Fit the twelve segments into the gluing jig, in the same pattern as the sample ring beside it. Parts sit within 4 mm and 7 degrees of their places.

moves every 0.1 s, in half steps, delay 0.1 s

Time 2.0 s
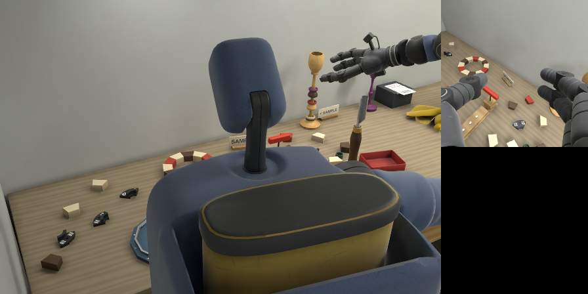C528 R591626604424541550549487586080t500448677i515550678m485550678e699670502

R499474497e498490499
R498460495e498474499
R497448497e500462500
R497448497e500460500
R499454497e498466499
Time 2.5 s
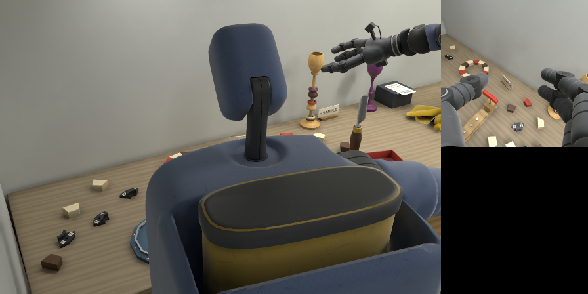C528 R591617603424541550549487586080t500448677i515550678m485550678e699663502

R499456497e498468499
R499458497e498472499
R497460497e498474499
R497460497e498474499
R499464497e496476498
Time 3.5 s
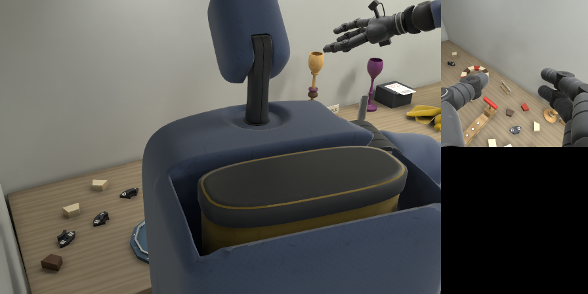C528 R591603604424541550549487586080t500448677i515550678m485550678e698647502

R497496497
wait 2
R495496496503498499500
R494498498
R492498499503498499500
R490498498503496497500
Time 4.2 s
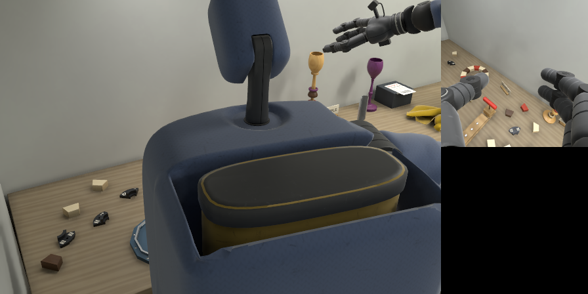C528 R590603604423541550548486586080t500448677i515550678m485550678e698647502

R488498497505496498500
R488498497505496498500e496514505
R486500496506494496500e495514507
R484500497509494495500e495512507
R482500497509492495500e492516509
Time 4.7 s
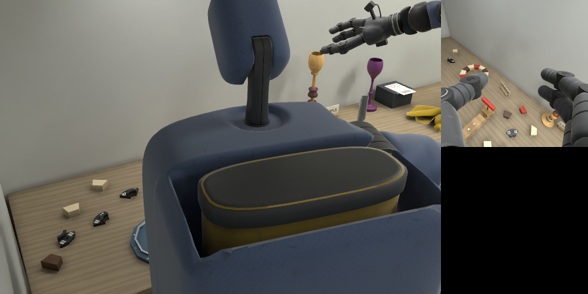C528 R588603604422540548545481587080t500448677i515550678m485550678e698647503

R480500496509492495500
R479500498511490496500
R477502497511490496500e495514507
R475502498512490497500e492518509
R475502498513490495500e492516509
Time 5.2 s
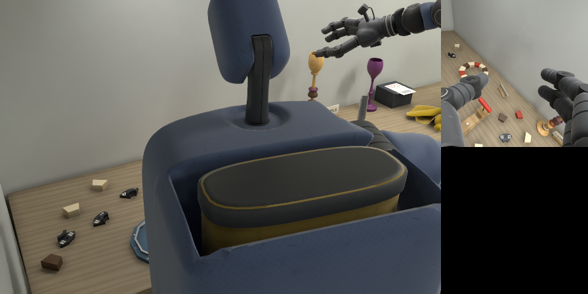C528 R582605604420540545536471589080t500448677i515550678m485550678e697648505

R473504497514488493500e491514511
R469504496516488494500e491514511
R469502496516486494500e490516513
R469502496516486494500e489516515
R467502495518486494500e490516513
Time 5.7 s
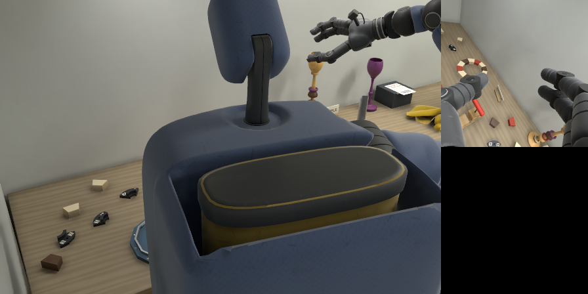C528 R575606603417539541523457587080t500448677i515550678m485550678e695649509

R466504494520486493500e491514511
R466502494520484493500e490514513
R464502493520484493500e488514517
R461504494522484494500e486516518
R461502494523484492500e489516515
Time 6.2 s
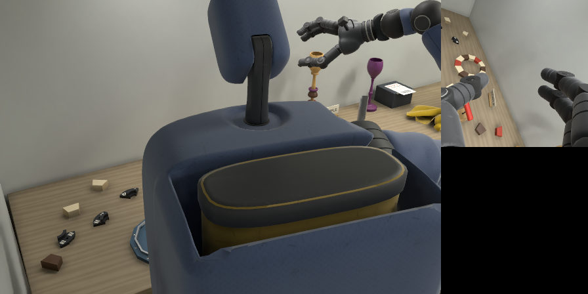C528 R566608603415537536508441580080t500448677i515550678m485550678e693650513

R462500492525484493500e486516518
R462500492525484493500e485518520
R461498494527484494500e486516518
R459498493527482494500e485516520
R458498491527482494500e482518523
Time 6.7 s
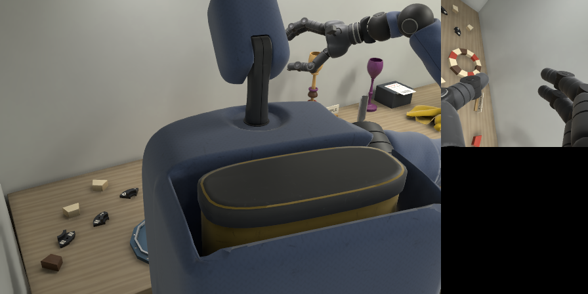C528 R556609602412535531492424564080t500448677i515550678m485550678e689651519

R458496491528484495500e482516521
R456496490531484494500e486510518
R455496489531482494500e481510524
R455494489531482494500
R453494488533482495500
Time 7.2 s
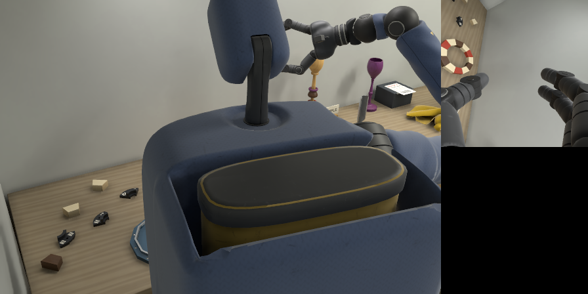C528 R545609600409533527480411542080t500448677i515550678m485550678e685652525

R451492488533480495500
R449492487535480493500
R450492485535482493500e483498523
R449492482535482495500e488496519
R448490480537480494500e483496523
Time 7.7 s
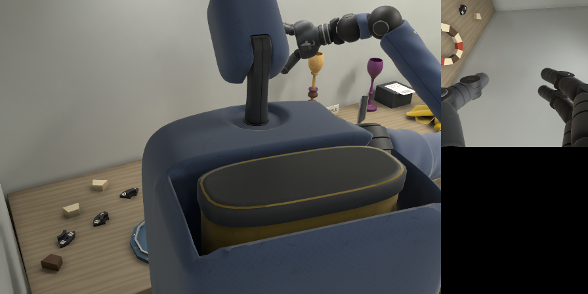C528 R531608597407531520469405504080t500448677i515550678m485550678e678652535

R448490480539480495500e481496524
R445490481539480495500e480490526
R444490478539480495500e480490526
R445490476539480495500e480488526
R446490474539478495500e480486526
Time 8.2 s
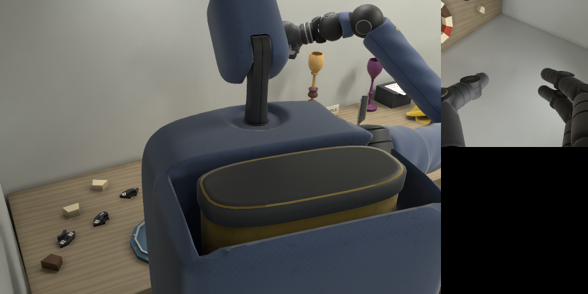C528 R517606592406530513467413464080t500448677i515550678m485550678e671649545

R446490473541478496500e477484527
R445490470541478496500e477482527
R446492468541478496500e481480524
R444492467544478495500e483476523
R446492468544478495500e477474527
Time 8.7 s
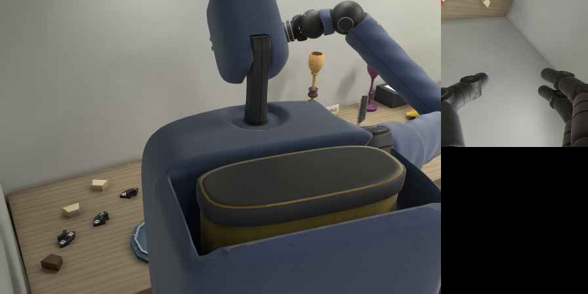C528 R502605585405531506474435429080t500448677i515550678m485550678e663643554

R447492466543478497500e476474527
R447494466543478497500e479472524
R450494465543478497500e482466521
R450496463543478497500e477466523
R451496462545476497500e481468520
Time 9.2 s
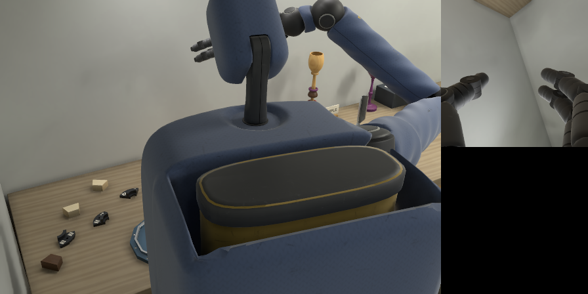C528 R488604577406534499490470405080t500448677i515550678m485550678e655634562

R453498462545476496500e481460520
R455500463544476495500e481458518
R455500463543476497500e480462517
R459502463545476497500e480460517
R461504464545478497500e483458514
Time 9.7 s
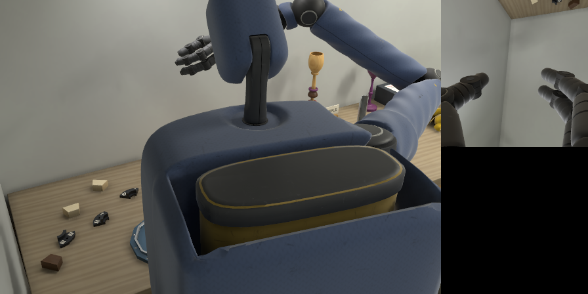C528 R476604568408539494512511401080t500448677i515550678m485550678e648623569

R463504465543478497500e484454513
R465506465543476497500e483454510
R465508465544476495500e480448511
R467510466544476495500e483448510
R470512468541476496500e484454506
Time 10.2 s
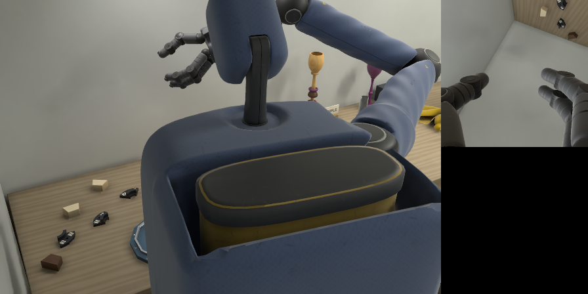C528 R467607559412546491533548419080t500448677i515550678m485550678e641608573

R474512469541476496500e483452504
R476512470541476496500e484448502
R477512473541476496500e485448500
R481514474539474495500e486450498
R483516478540476493500e484448497
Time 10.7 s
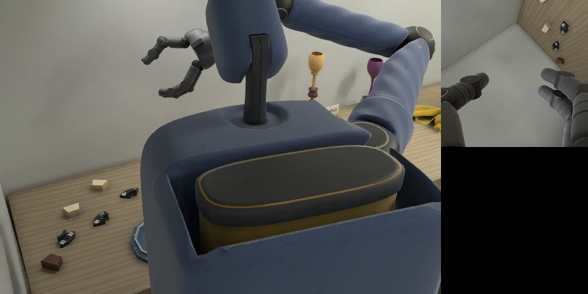C528 R461610553415552490549570448080t500448677i515550678m485550678e636597574

R485516480539476495500e485446494
R486516481537476494500e488446493
R488516482537476494500e489446491
R491516485537478494500e490448489
R492516488535478493500e490450489
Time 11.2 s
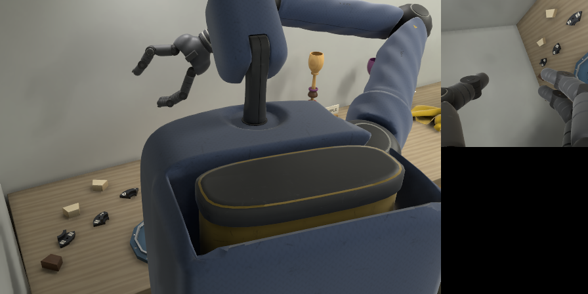C528 R457616548420560491560579488080t500448677i515550678m485550678e630581573

R494516489534476493500e490450487
R498518490534476493500e491450485
R501516494534478493500e494452484
R501516494534480493500e492452483
R502516496532480492500e493454482
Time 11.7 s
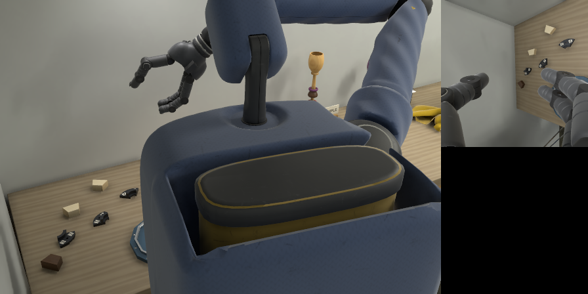C528 R456621546425566495563573526080t500448677i515550678m485550678e626567570

R503514499530480491500e495454481
R504512502529480493500e495456481
R506514502529480493500e496456479
R507512503528480490500e496458479
R509512504526480490500e496462479
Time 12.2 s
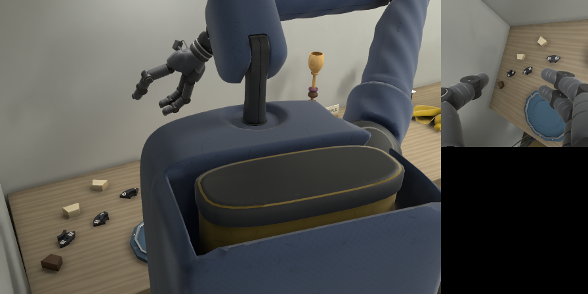C528 R458626547431572502559555559080t500448677i515550678m485550678e623551564

R508510506525482491500e499462478
R508508506525484493500e499462478
R510508507524484491500e499464478
R512508507524484491500e499466478
R512508507521484492500e501468477
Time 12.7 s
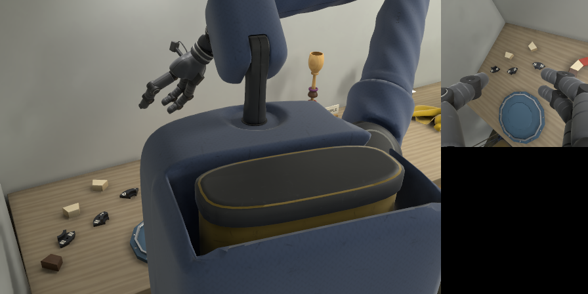C528 R461629550436577508551535579080t500448677i515550678m485550678e621540558

R513504510521484492500e501468477
R513504510521486492500e499470478
R512504507519486491500e499472478
R512504507517488492500e501474478
R511502509517488492500e502478479
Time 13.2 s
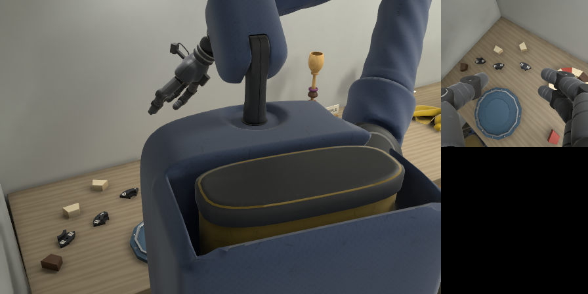C528 R465631553440579513540515590080t500448677i515550678m485550678e619531551

R511500509517488492500e502478479
R513502510514490493500e502480481
R512498507514490493500e503480482
R512500507514490493500e501482483
R510500507513492495500e501484483
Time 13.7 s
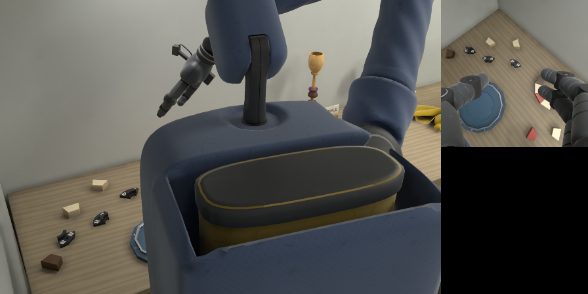C528 R468632556443581518532502595080t500448677i515550678m485550678e619526547

R510498507511492494500e502486486
R508498506509492493500e504488486
R508498506509494495500e503490488
R507498505509494495500e505492489
R507496505508496497500e505492489
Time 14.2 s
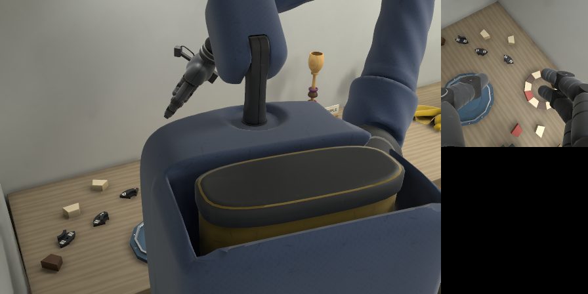C528 R472632559446581522524490596080t500448677i515550678m485550678e618520542

R506498502506496496500e504494491
R504498502506496496500
R504498502
R504498502503498497500e506498496
Re504496495
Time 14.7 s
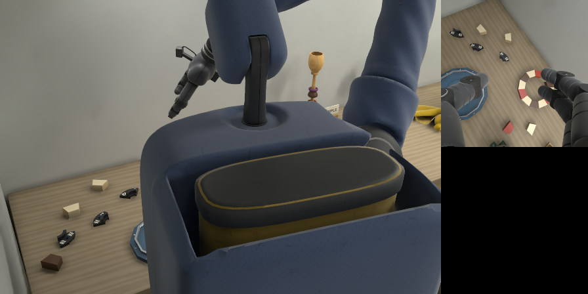C528 R473632560448582524521485597080t500448677i515550678m485550678e618519540

R499498497503498499500
R499498497
hold
hold
hold
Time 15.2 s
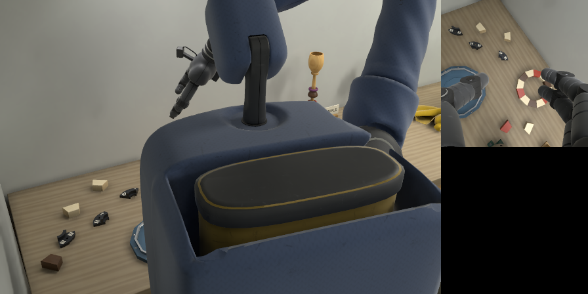C528 R474632561448582525519483597080t500448677i515550678m485550678e618518539

hold
hold
R498496495
hold
R498496495
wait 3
B499498502
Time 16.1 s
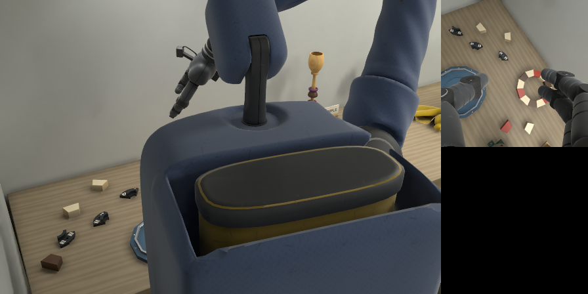C528 R474632560448582525519483597080t500448677i515550678m485550678e618518539

B497493508
B493486515
B490479522
B487472529
B485466535
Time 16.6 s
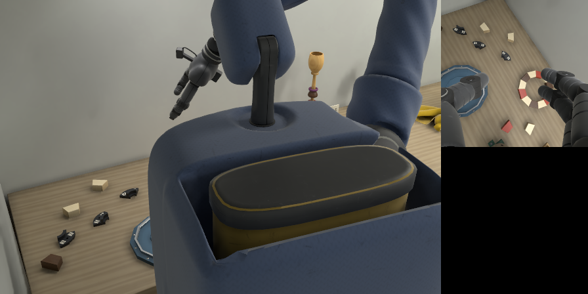C528 R474632557447582523515483597080t500448677i515550678m485550678e620518542

B483461541
B481456546
B479451550
B478448554
B477446556
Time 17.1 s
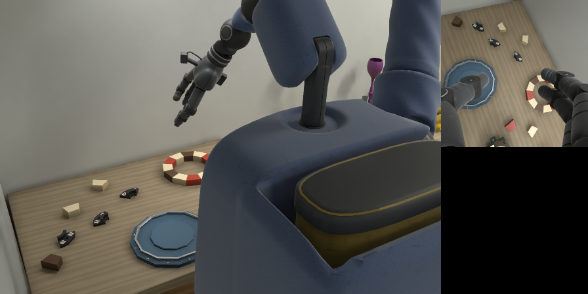C528 R476632547444582514500483599080t500448677i515550678m485550678e622518554

B476444558
B476443559
B476443559
B476443558
B477445556
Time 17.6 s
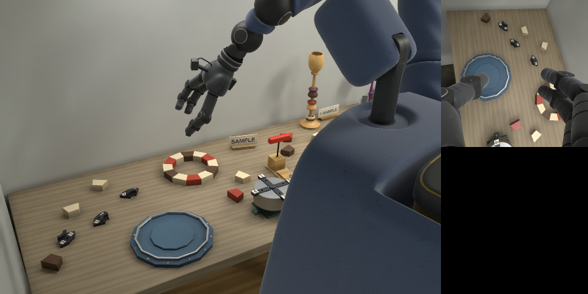C528 R482632532443582501477483596080t500448677i515550678m485550678e622518575

B478449553
B479452550
B481456546
B483461540
B486467534
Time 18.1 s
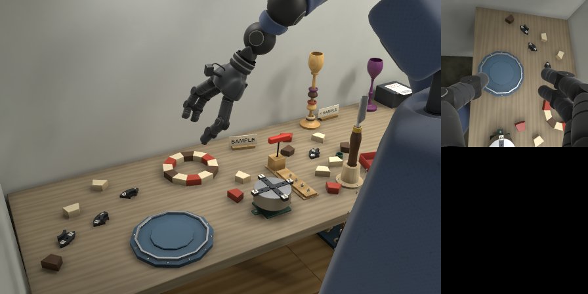C528 R490632521444582490459483590080t500448677i515550678m485550678e619518589

B488473528
B491480522
B494487514
B497493507
R500498496
